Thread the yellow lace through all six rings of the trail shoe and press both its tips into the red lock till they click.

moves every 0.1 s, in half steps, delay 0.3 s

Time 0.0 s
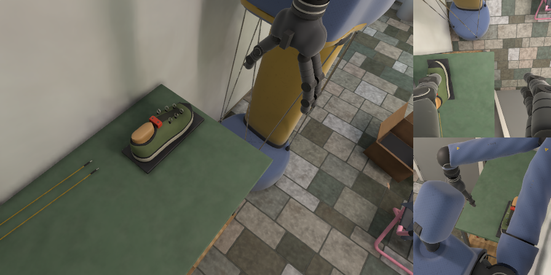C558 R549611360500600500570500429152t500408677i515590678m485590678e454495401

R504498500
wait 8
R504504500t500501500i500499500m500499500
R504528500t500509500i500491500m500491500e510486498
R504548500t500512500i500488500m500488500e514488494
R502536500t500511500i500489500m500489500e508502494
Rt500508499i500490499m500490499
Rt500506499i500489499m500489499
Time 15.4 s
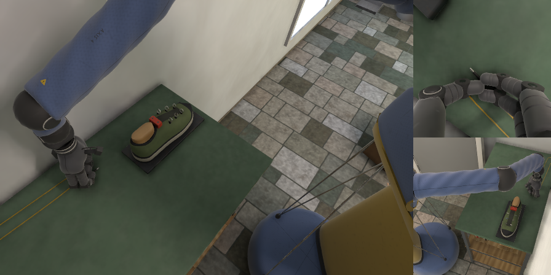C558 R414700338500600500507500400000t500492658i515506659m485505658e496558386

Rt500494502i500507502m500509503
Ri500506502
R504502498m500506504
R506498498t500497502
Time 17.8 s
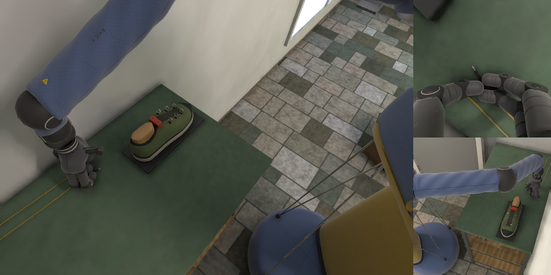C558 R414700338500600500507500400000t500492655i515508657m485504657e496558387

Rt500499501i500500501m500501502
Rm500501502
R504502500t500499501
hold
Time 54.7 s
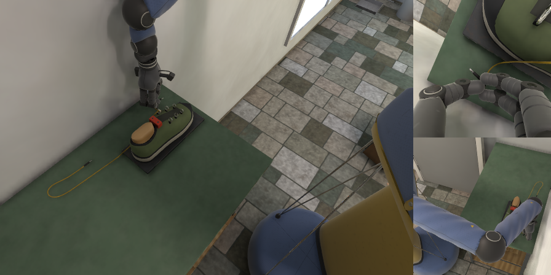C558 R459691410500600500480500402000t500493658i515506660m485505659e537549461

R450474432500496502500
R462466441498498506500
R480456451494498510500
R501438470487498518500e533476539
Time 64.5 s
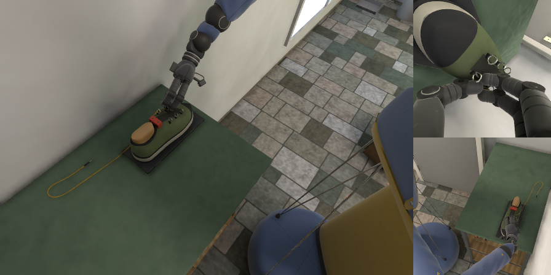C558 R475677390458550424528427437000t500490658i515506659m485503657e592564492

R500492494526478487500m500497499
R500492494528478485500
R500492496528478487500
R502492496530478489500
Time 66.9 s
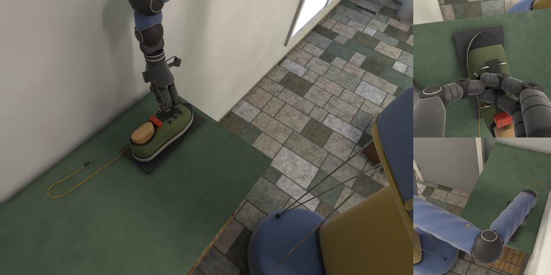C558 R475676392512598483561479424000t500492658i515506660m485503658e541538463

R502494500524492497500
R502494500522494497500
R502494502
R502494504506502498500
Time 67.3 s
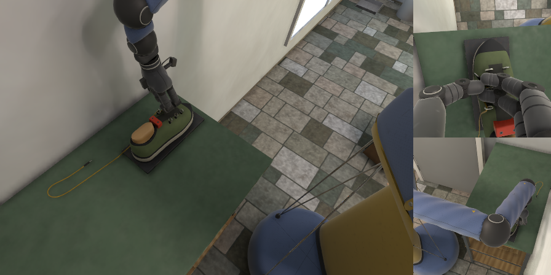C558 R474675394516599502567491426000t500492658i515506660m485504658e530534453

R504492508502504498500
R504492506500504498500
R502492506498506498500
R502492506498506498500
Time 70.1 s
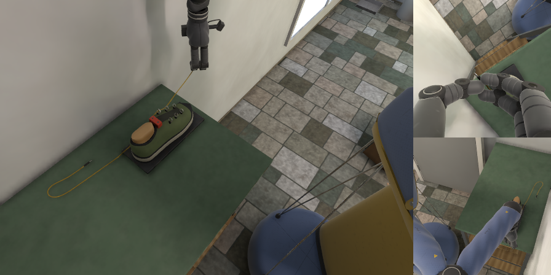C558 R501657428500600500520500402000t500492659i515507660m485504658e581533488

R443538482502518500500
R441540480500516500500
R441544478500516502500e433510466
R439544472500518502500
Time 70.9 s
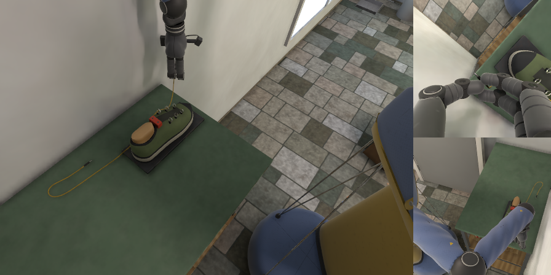C558 R481671426501600500494500400000t500492659i515507660m485504658e561536478

R451544460500506502500e443528456
R463548471502506502500e453534462
R480552485e471534479
R498552498500502502500e486532492
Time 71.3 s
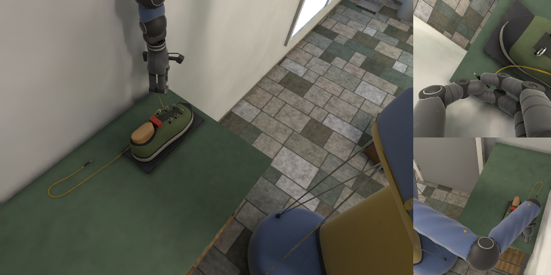C558 R467682418501600500485500401000t500492659i515507660m485504658e546541468

R510542508
R516528513
R518512515
R521506517500500502500
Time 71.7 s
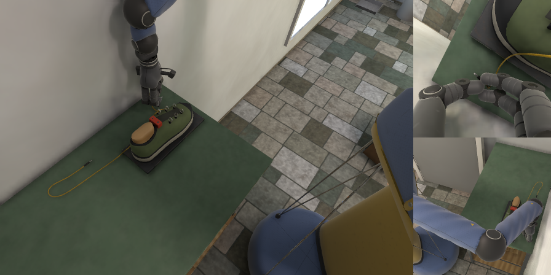C558 R462693414501600500482500402000t500492659i515507660m485504658e539547462

R521502517
R520502515
R518502515
R516500511
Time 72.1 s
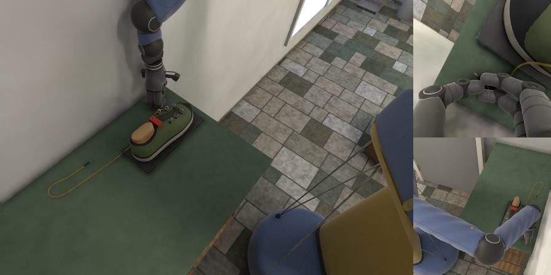C558 R465698418501600500482500402000t500492659i515507660m485504658e541550464

hold
R504496500e504512502
hold
hold
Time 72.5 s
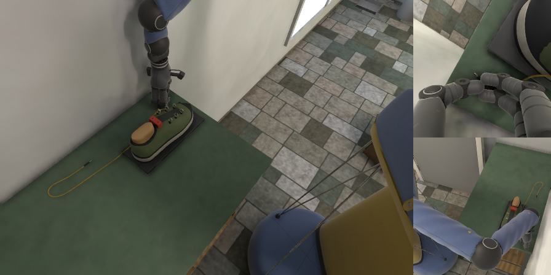C558 R469699421500600500482500402000t500492659i515507660m485504658e545550467

hold
hold
Ri500497498
Rt500501500i500499500
Rt500499500i500501500m500501500
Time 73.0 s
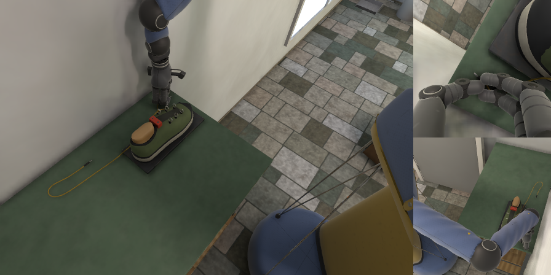C558 R469699421500600500482500402000t500492659i515507660m485504658e546551468

Rt500497500i500503500m500503500
Rt500496500i500504500m500504500
Rt500494500i500506500m500507501
Rt500493500i500507500m500509501
hold
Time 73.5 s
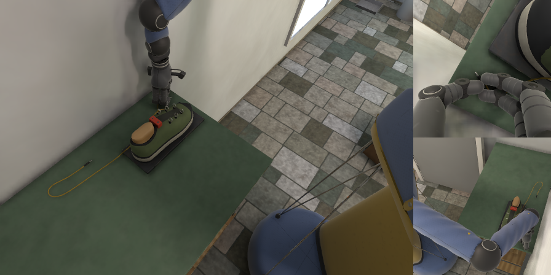C558 R469699421500600500482500402000t500491659i515508660m485505658e546551468

Rm500505501
hold
R502494498
R500486496500498500500
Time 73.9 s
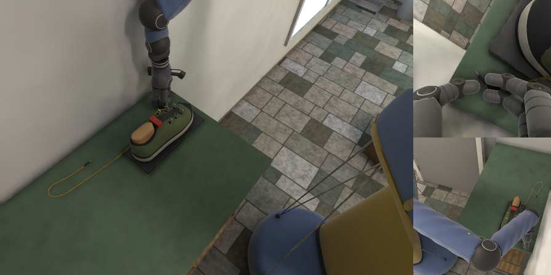C558 R469699421500600500482500402008t500484659i515515660m485513659e546551468

R498478494500492500500
R494480490500486500500
R490486488500484500500
R494492490500490500500
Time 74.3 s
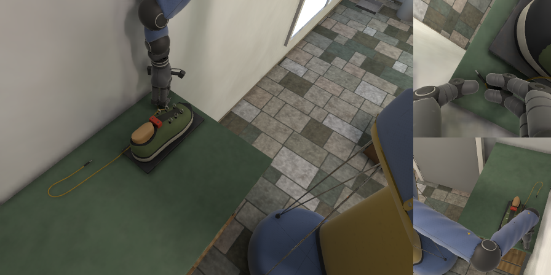C558 R469698421500600500484500401010t500483659i515516660m485515660e546551468

hold
hold
hold
hold
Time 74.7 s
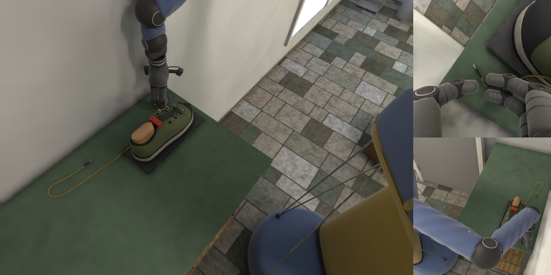C558 R467696419500600500492500400010t500483659i515516660m485515660e544549467

hold
hold
hold
hold
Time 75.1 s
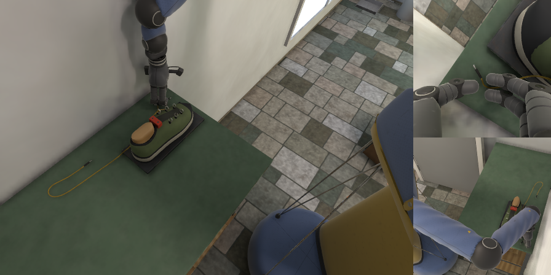C558 R467696420500600500492500400010t500483659i515516660m485515660e545549467

hold
R504500502500512500500e496504498
R506504506500524500500
R504508504500524502500
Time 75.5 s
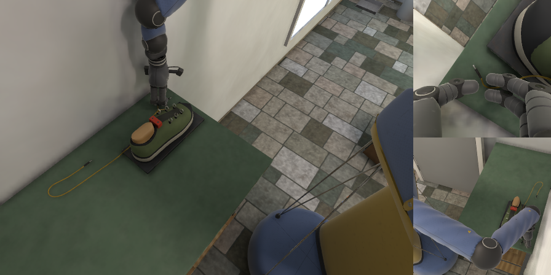C558 R467696419500600500492500400010t500483659i515516660m485515660e544549467

R504512502500516500500
R502508500500508500500
R500508498
R502508498
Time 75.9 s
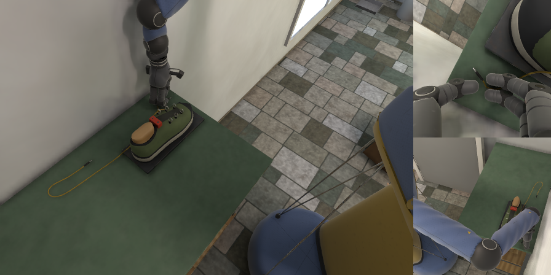C558 R468698421500600500478500402010t500483659i515516660m485515660e545550467

R502508498
Rm500501501
hold
Rt500506500i500495500m500497501
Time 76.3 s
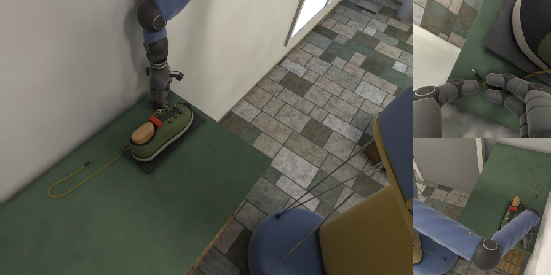C558 R468700421500600500476500403010t500483658i515516660m485515659e545552467

Rt500505500
Rm500497501
Rt500503500i500495500m500497501
Rt500503501m500497502
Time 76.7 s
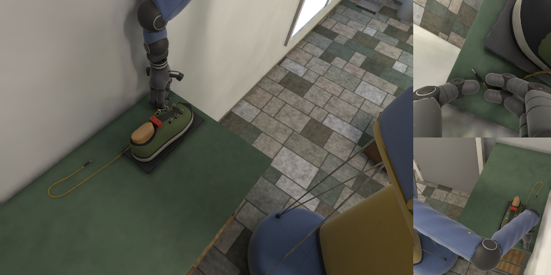C558 R468700421500600500476500403006t500485658i515514660m485514659e545552467

Ri500496501m500497502
Rt500503501i500496501m500497502
Rt500504500i500495500m500496501
Rt500504500m500496501
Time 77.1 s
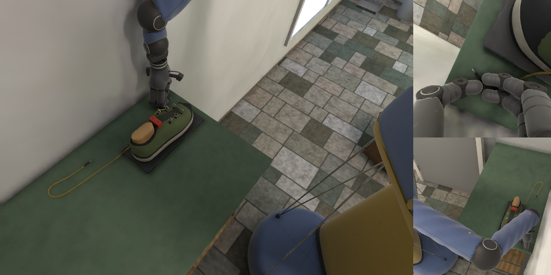C558 R468700421500600499476499403000t500490658i515508660m485510659e545552467

Rt500504500i500500499m500496501
Rt500504500m500496501
Rt500503498i500496498m500498499
R504506498
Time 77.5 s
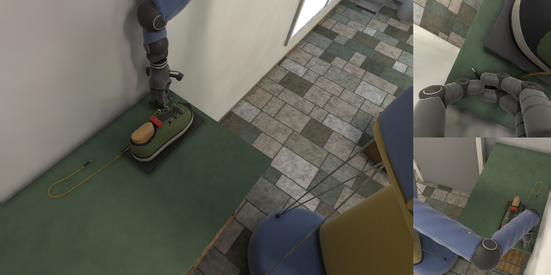C558 R468700421500600499476499403000t500492659i515507661m485507660e545552467

hold
hold
hold
hold
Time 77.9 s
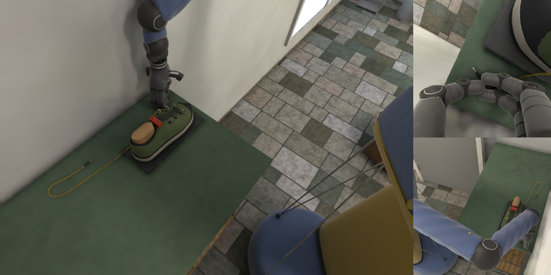C558 R468700421500600499476499403000t500493659i515507660m485505659e545552467

hold
R504502500
R504490500
R504474496
R494462486502498500500e494480494
R485458474502496500500i500496498e481480483
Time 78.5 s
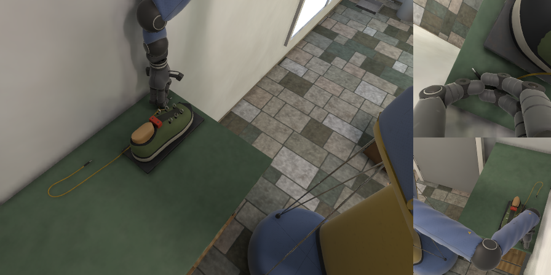C558 R468700421500600500476500403000t500493658i515507660m485505659e545552467

R471464455500494500500e467488473
R462474443500492500500e455496463
R452476436500494500500e447496452
R448476432500496500500e446498448
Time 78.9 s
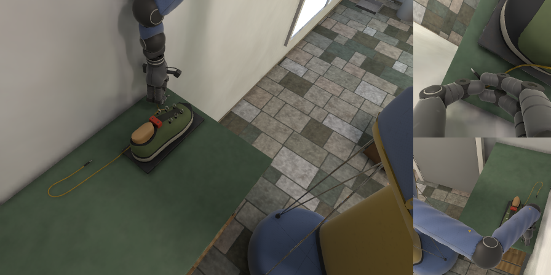C558 R465693417500600500478500402000t500493659i515506661m485505659e544548466

R448476430500496500500e444496444
R452476432500496500500
R462468439500496504500
R478460449496498508500
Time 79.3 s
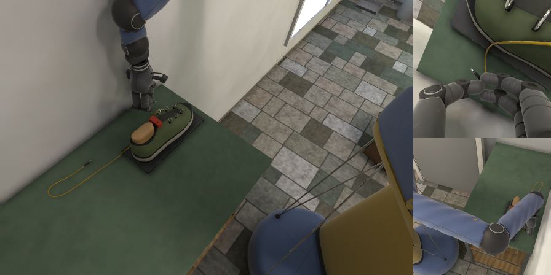C558 R454688403500600500482500402000t500493659i515506661m485505659e533546457

R499446470487498518500
R518440489481498525500
R530438495477500529500
R534444495475500529500e601502589
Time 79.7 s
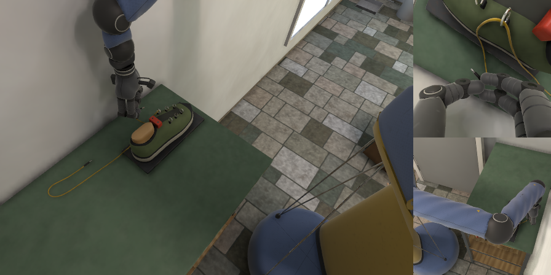C558 R446681391496600497484497401000t500493659i515506661m485505659e527544450

R536464497473498527500e607516585
R538486503471498525500
R546498515469498523500
R551496526469496521500
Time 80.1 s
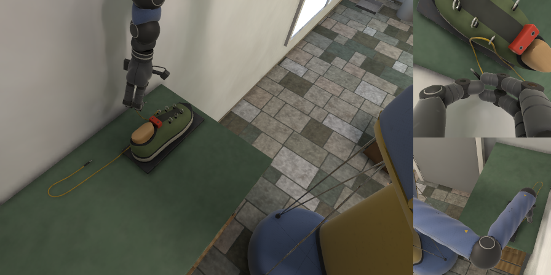C558 R452669390475595482488478403000t500493659i515506661m485505659e545543468

R559500528469496521500
R557500524467496523500e620530552
R552500514467496523500
R542502501471496519500
